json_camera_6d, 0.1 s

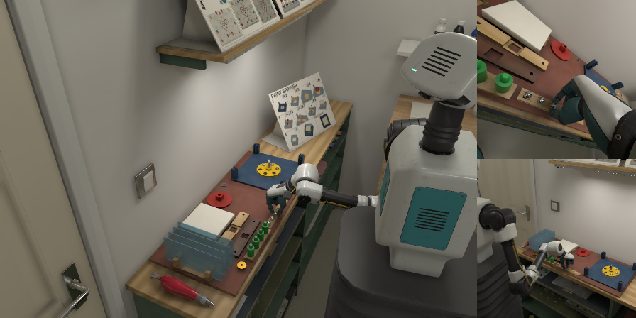R 140 199 1428, 1 84 54, -82 -30 48, 4, tips 14 33 125, 16 59 126, 7 44 68, -10 41 61, -21 40 55. Base. Camera 970, -1 -84 -54
{"arm": {"position": [0.140, 0.199, 1.428], "rotation": [-0.568, 0.446, -0.691, -0.823, -0.302, 0.482], "gripper": 0.004, "thumb": [0.014, 0.033, 0.125], "index": [0.016, 0.059, 0.126], "middle": [0.007, 0.044, 0.068], "ring": [-0.010, 0.041, 0.061], "little": [-0.021, 0.040, 0.055]}, "base": [0.000, 0.000, 0.000]}

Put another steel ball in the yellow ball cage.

{"arm": {"position": [0.140, 0.195, 1.426], "rotation": [-0.568, 0.446, -0.691, -0.823, -0.302, 0.482], "gripper": 0.000, "thumb": [0.015, 0.041, 0.123], "index": [0.017, 0.051, 0.124], "middle": [0.007, 0.044, 0.067], "ring": [-0.010, 0.040, 0.061], "little": [-0.021, 0.040, 0.055]}, "base": [0.000, 0.000, 0.000]}
